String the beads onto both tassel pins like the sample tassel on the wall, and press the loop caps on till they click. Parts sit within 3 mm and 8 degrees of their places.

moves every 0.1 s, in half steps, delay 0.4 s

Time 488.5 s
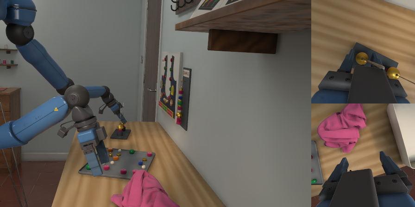C509 R460592473534594499496500400094e369574479 L455612720556582514524500403050e381552644

L489500402500504500500
L508506391499504502500
L514508390499504502500
L512508392498504499500
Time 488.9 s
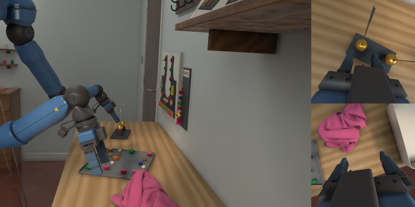C509 R460592473534594499496500400094e369574479 L442610710556582514524500403033e371564631

L511506391498506499500
L511504391
L511506391500504500500
L510506392500504500500
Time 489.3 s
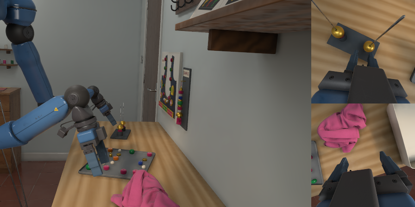C509 R460592473534594499496500400094e369574479 L444611689556582512521500402030e366573614

L511506394500506500500
L512506392
L510506392498504499500
L510504392498504499500
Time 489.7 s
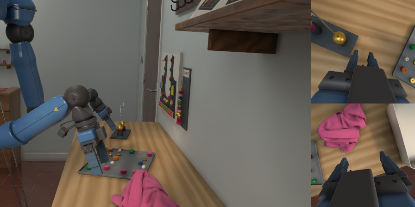C509 R460592473534594499496500400094e369574479 L446612662556582511518500402030e358577599

L510504392498504499500
L511506394500506500500
L511506394
L512506392498504499500
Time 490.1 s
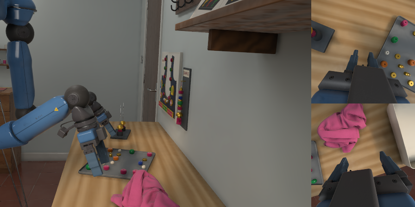C509 R460592473534594499496500400094e369574479 L448613638556582509515500401030e349578590

L510506392498504499500
L510504392498506499500
L510504392
L512506396500504500500
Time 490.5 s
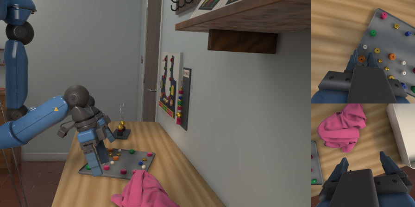C509 R460592473534594499496500400094e369574479 L451615614557582507512500401030e342578587

L511506406500504500500
L508504427499504502500
L503502451
L502500476
